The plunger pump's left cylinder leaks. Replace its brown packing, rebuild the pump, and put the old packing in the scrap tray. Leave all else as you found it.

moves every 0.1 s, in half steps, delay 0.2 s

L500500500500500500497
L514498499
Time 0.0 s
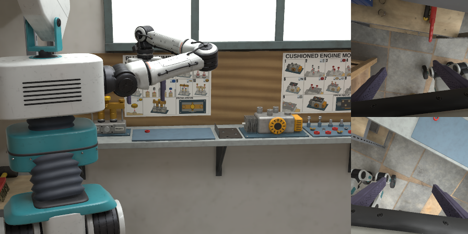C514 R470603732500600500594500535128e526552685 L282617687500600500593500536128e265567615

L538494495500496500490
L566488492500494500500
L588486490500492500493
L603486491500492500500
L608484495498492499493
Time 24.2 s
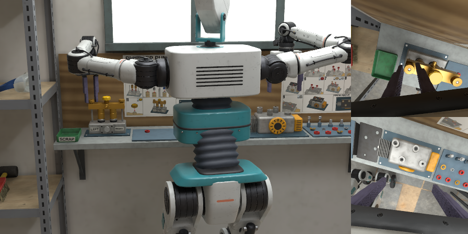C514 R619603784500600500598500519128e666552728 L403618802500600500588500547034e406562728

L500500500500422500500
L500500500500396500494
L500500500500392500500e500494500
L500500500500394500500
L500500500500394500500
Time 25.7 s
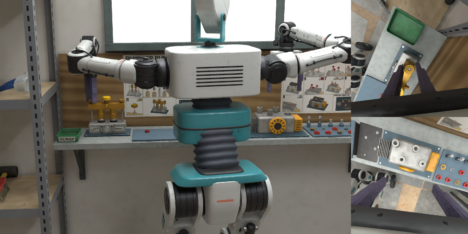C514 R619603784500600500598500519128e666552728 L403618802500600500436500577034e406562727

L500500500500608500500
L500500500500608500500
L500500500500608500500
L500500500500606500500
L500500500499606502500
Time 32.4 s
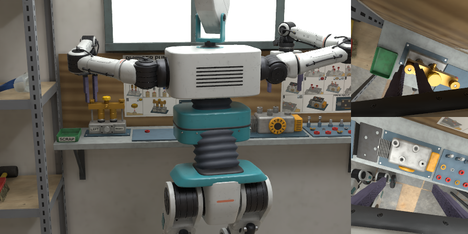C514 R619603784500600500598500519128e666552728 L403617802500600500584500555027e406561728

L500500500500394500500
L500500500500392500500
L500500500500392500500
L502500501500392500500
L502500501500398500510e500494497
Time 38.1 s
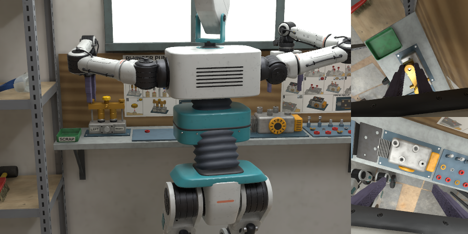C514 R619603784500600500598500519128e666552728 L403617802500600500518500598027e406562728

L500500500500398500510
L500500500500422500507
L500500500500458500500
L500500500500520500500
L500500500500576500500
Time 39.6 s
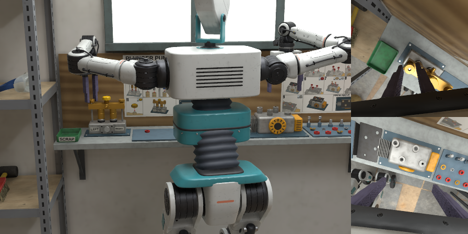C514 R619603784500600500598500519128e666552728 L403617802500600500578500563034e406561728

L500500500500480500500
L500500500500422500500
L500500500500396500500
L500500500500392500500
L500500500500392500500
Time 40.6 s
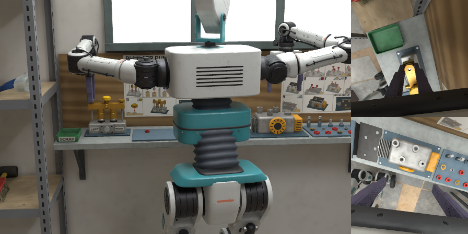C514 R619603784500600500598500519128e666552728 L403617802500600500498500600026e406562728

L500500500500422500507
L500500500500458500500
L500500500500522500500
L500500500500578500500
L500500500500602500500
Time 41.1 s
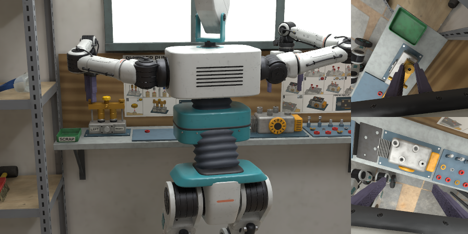C514 R619603784500600500598500519128e666552728 L403617802500600500429500570026e406561727

L500500500500606500500
L500500500500608500500
L500500500500608500500
L500500500500608500500
L500500500500606500500
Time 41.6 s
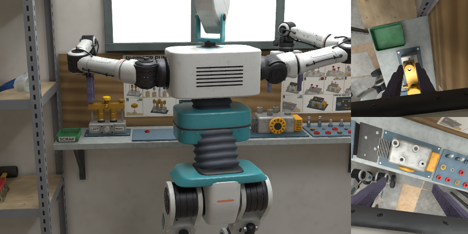C514 R619603784500600500598500519128e666552728 L403617802500600500509500600033e406561727

L500500500499606502500
L500500500499602502488
L500500500500578500500
L500500500500550500500
L500500500500524500500
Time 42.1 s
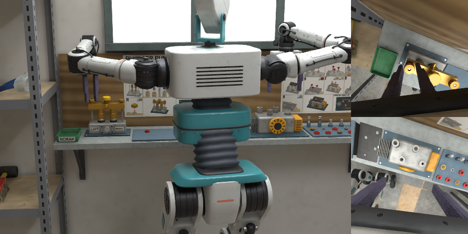C514 R619603784500600500598500519128e666552728 L403617802500600500588500547033e406562728

hold
hold
hold
hold
L500500500500456500500e500492497
L500500500500410500500
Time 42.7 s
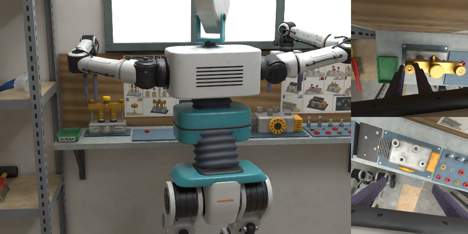C514 R619603784500600500598500519128e666552728 L403617802500600500597500525026e406562728

L500500500500394500500
L500500500500394500500
L500500500500392500500
L500500500500392500500
L500500500500392500500
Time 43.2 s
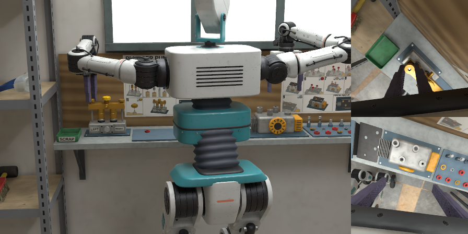C514 R619603784500600500598500519128e666552728 L403617802500600500547500588026e406561728

L500500500500394500500
L500500500500394500500
L500500500500398500510
L500500500500422500508
L500500500500458500500e500492500
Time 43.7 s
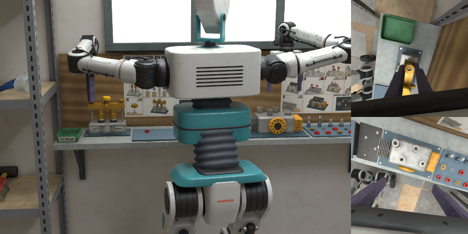C514 R619603784500600500598500519128e666552728 L403617802500600500450500587026e406562728

L500500500500520500500
L500498500500576500500
L500500500500602500500
L500500500500608500500
L500500500500608500500
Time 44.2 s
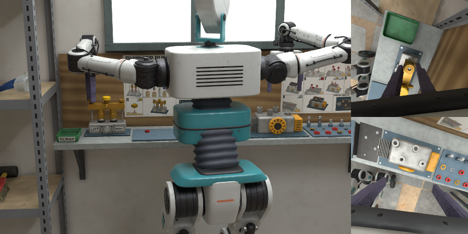C514 R619603784500600500598500519128e666552728 L403617802500600500459500591034e406561728

L500500500500608500500
L500500500500608500500
L500500500500606500500
L500500500500606500500
L500500500500602500487
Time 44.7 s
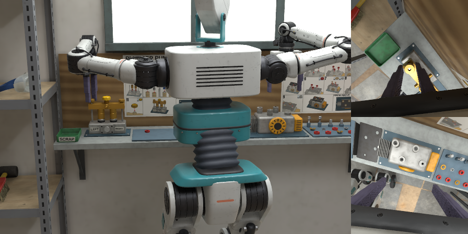C514 R619603784500600500598500519128e666552728 L403617802500600500556500583034e406561728

L500500500500578500500
L500500500500542500500
L500500500500480500500e500492500
L500500500500422500500
L500500500500396500500
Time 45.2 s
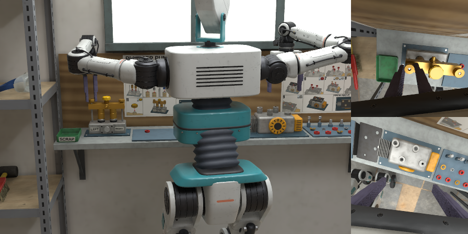C514 R619603784500600500598500519128e666552728 L403617802500600500595500530027e406562728

L500500500500392500500
L500500500500392500500
L500500500500394500500
L500500500500394500500
L500500500500392500500
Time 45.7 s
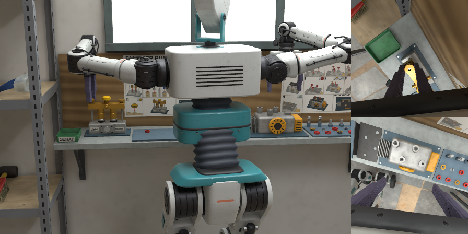C514 R619603784500600500598500519128e666552728 L403617802500600500528500596027e406561727

L500500500500392500500
L500500500500398500510
L500500500500422500507
L500500500500458500500
L500500500500522500500e500494500
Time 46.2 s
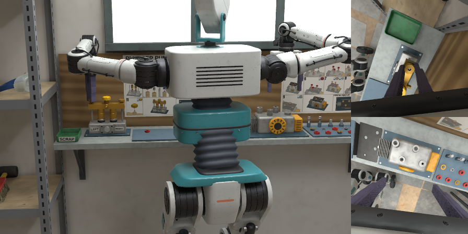C514 R619603784500600500598500519128e666552728 L403617802500600500437500577027e406562727

L500500500500578500500
L500500500500602500500
L500500500500606500500
L500500500500608500500
L500500500500608500500
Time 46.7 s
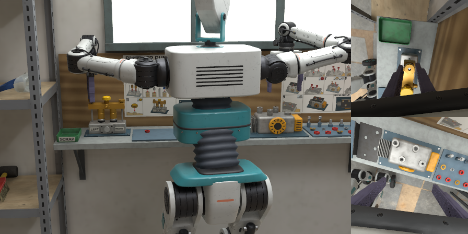C514 R619603784500600500598500519128e666552728 L403617802500600500478499598034e406561727

L500500500499608502500
L500500500499606502500
L500500500500606500500
L500500500500602500488
L500500500500578500500
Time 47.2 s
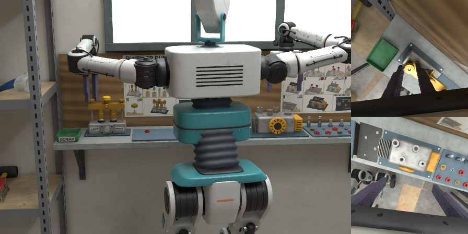C514 R619603784500600500598500519128e666552728 L403617802500600500564500577034e406562728

L500500500500542500500e500494500
L500500500500480500500
L500500500500422500500
L500500500500396500500
L500500500500392500500
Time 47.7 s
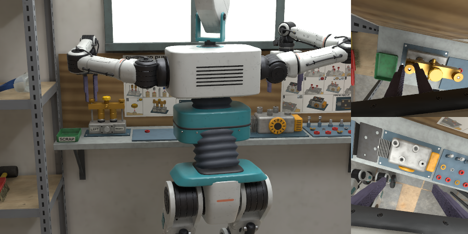C514 R619603784500600500598500519128e666552728 L403617802500600500589500546027e406561728

L500500500500394500494
L500500500500394500500
L500500500500392500500
L500500500500392500500e502492501
L500500500500392500500
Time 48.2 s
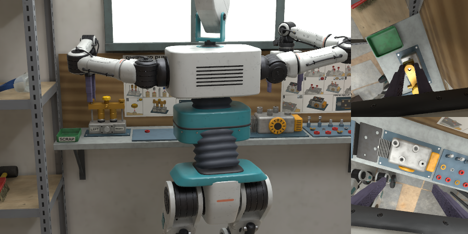C514 R619603784500600500598500519128e666553728 L403617802500600500518500598027e406562728

L500500500500398500510
L500500500500422500507
L500500500500452500500
L500500500500476500500
hold
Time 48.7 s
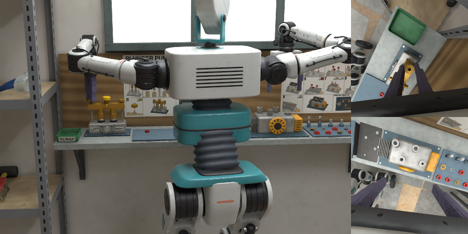C514 R619603784500600500598500519128e666552728 L403617802500600500430500571027e406561728

hold
hold
hold
L500500500500546500500
L500500500500590500500
L500500500500606500500
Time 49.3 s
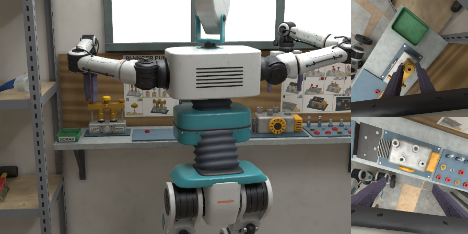C514 R619603784500600500598500519128e666552728 L403617802500600500428500569034e406561728

L500500500500606500500
L500500500500606500500
L500500500500608500500
L500500500500608500500
L500500500500606500500e500492503
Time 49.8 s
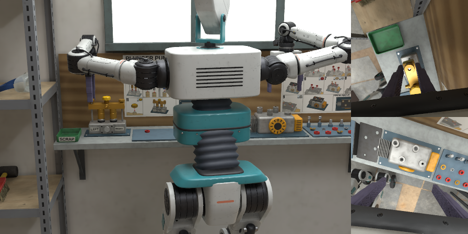C514 R619603784500600500598500519128e666552728 L403617802500600500519500598034e406561728

L500500500500606500500
L500500500500602500488
L500502500499578502500
L500500500499542502466
L500500500500480500500
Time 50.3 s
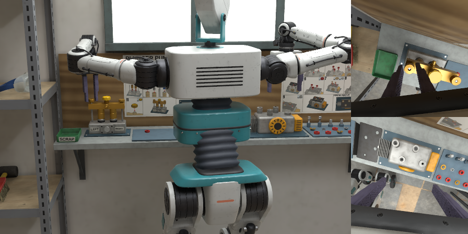C514 R619603784500600500598500519128e666552728 L403617802500600500588500547034e406561727

L500500500500424500500
L500500500500398500500
L500500500500392500500
L500500500500392500500
L500500500500394500500
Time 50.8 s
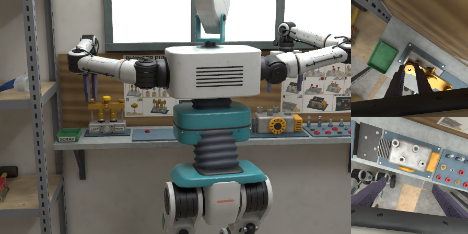C514 R619603784500600500598500519128e666552728 L403617802500600500564500577027e406561728

L500500500500394500500
L500500500500398500500
L500500500500422500500e500492500
L500500500500450500500
L500498500500476500500
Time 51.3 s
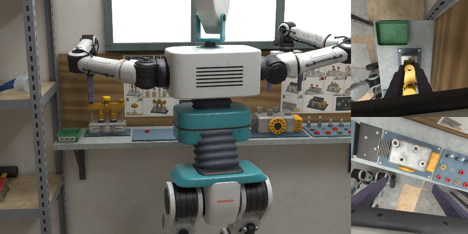C514 R619603784500600500598500519128e666552728 L403617802500600500473500596027e406562728

L500496500
hold
hold
hold
L500480500
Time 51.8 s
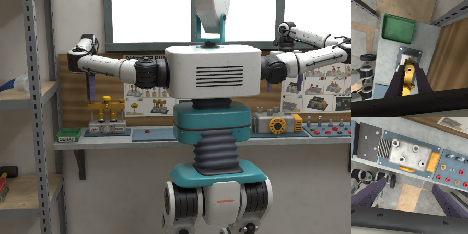C514 R619603784500600500598500519128e666552728 L403616802500600500458500591027e406560728

L503462500
L517454501500502500500
L537460502500504500500
L566474505500510500500
L589490505500514500500
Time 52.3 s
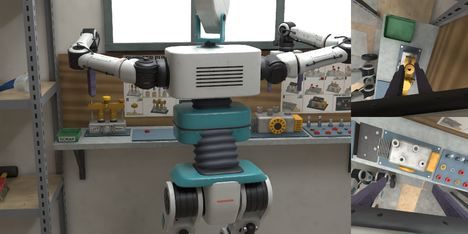C514 R619603784500600500598500519128e666552728 L404610802500600500459500591027e407558728

L600500507500514500500
L605502508498514499500
L606500506498514499500
L604498505501516498500
L604500505501516498500
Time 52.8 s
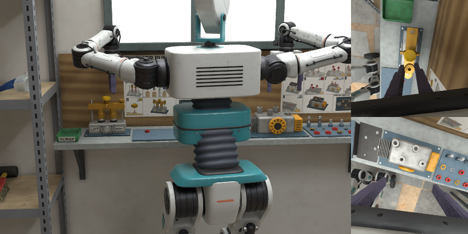C514 R619603784500600500598500519128e666552728 L430607804499600500471500596027e410557733

L604500505498514499500
L603500507498514499500e540490543
L603504507500514500500e541490539
L599518506501514498500
L591536505501514498500
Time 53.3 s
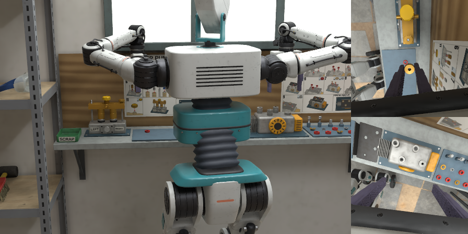C514 R619603784500600500598500519128e666552728 L456607805500600500483500599027e418556743

L569562504501510498500
L546586504500506500500
L522598502
L507600501
L500596500501500498500
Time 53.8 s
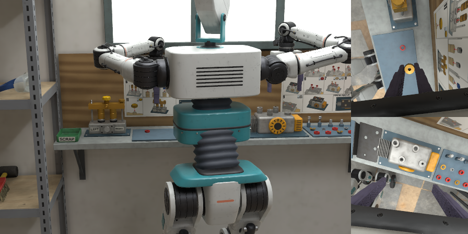C514 R619603784500600500598500519128e666552728 L477622807499600500494500600027e427561751

L498588499
L498566499
L500542500
L500520500
L500506500
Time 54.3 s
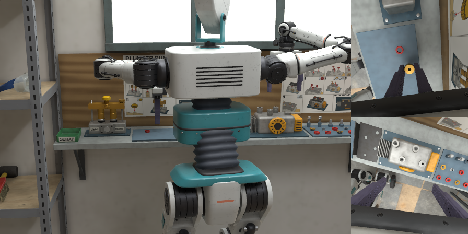C514 R619603784500600500598500519128e666552728 L478644807500600500494500600027e427572752

hold
hold
L500514500
L500526500
L500528500
L500518500500500500510
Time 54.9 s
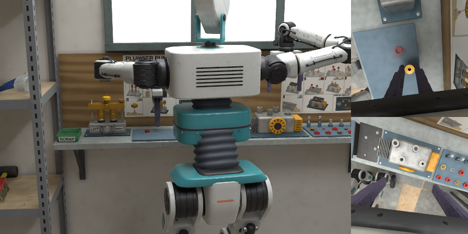C514 R619603784500600500598500519128e666552728 L478648807500600500494500600027e427574752

L500510500500500500509
hold
hold
hold
hold
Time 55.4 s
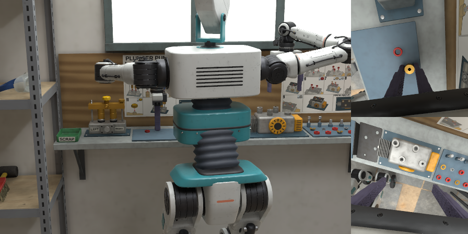C514 R619603784500600500598500519128e666552728 L478652807500600500494500600027e427576752

L501498498
hold
hold
hold
L500478500
L500452500
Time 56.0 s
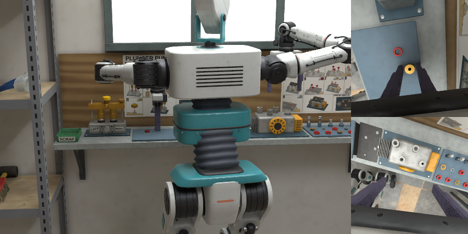C514 R619603784500600500598500519128e666552728 L478652807500600500494500600036e427576752

L500424500
L500406500
L499394502e498446499
L496394499500502500500e500442497
L483396499500508500500e497452495
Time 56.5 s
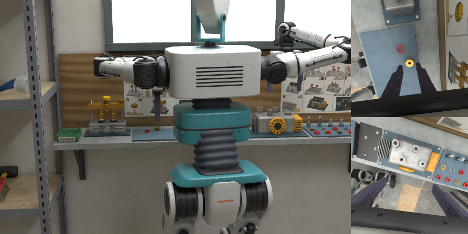C514 R619603784500600500598500519128e666552728 L478637807500600500494500600036e427569751

L463404498497514500500e489458486
L436428497497522500500
L414456494500532500500
L401478494500536500500
L398494492500538500500
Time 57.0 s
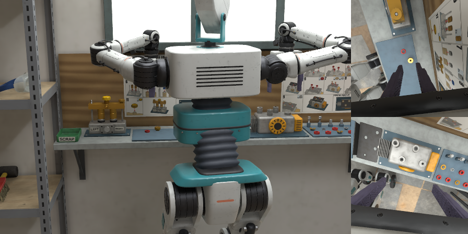C514 R619603784500600500598500519128e666553728 L470611806500600500505500600036e424557748

L401500494499536502500
L409502495499534502500
L431500496500526500500
L454500496500516500500
L476500498500508503500
